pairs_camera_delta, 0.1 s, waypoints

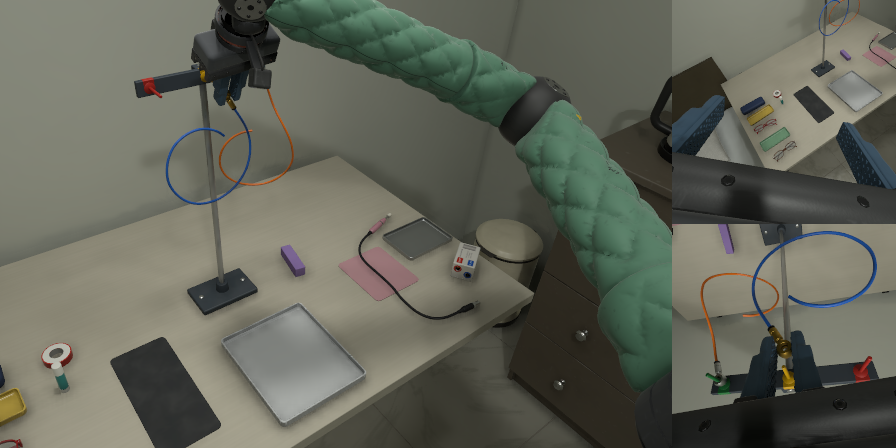R -166 -199 845, -30 44 85, -78 40 -48, 15. L -292 57 245, -19 -9 98, 91 34 21, 110. Camera 1616, 5 -80 -59

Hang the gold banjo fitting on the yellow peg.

R: position x=+1 y=-2 z=+1 rotation rx=-0.8 ry=+1.0 rz=+1.4 grip=-15 | L: position x=+0 y=+0 z=+0 rotation rx=+0.1 ry=+0.0 rz=+0.0
